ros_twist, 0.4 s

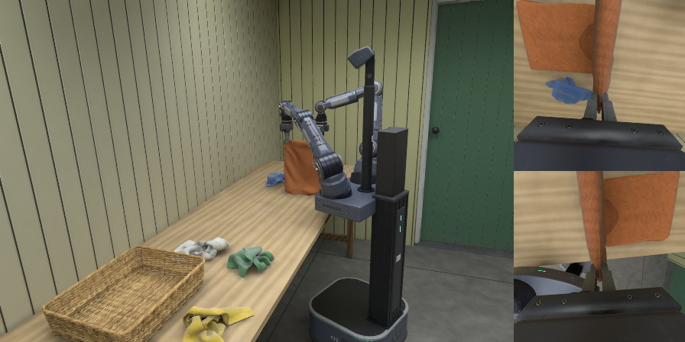R 371 -159 1130, 0 -1 -100, 36 -93 1, 8. L 576 -81 1132, -1 0 -100, -35 94 1, 7. Base. Camera -954 1662 1612, 70 -66 -28, -70 -71 -5

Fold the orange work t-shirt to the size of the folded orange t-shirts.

right_twist: {linear: {x: 0.048, y: 0.133, z: -0.006}, angular: {x: 0.01, y: 0.00, z: 0.03}}
right_gripper: {position: 0.007}
left_twist: {linear: {x: 0.044, y: 0.135, z: -0.008}, angular: {x: -0.01, y: -0.01, z: 0.03}}
left_gripper: {position: 0.005}
cmd_vel: {linear: {x: 0.000, y: 0.000}, angular: {z: 0.000}}
